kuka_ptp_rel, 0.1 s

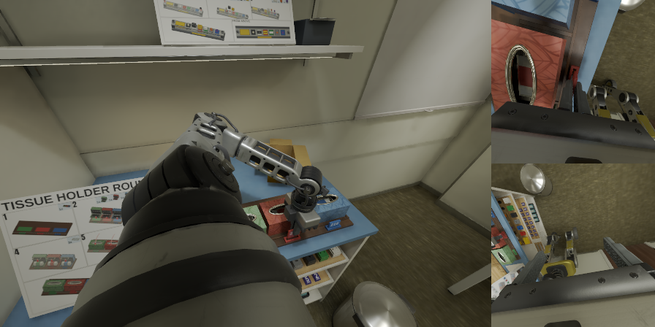R joints 159 43 -122 98 -41 105 -133, 338 -220 518, 0 0 -100, 0 -100 0, 110. L joints 37 78 -63 118 -111 72 38, 322 347 66, 0 0 -100, -4 -100 0, 5. Torso joints 455. Base. Head 72 35. Camera 68 83 565, 26 77 -58, 95 -31 0

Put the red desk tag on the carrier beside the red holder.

R: PTP_REL {A1 -0.11, A2 -0.09, A3 -0.02, A4 -0.14, A5 -0.03, A6 -0.01, A7 -0.08}
L: PTP_REL {A1 1.23, A2 -3.24, A3 -0.33, A4 -2.37, A5 -0.29, A6 5.07, A7 0.04}
L: GRIP(0.0)
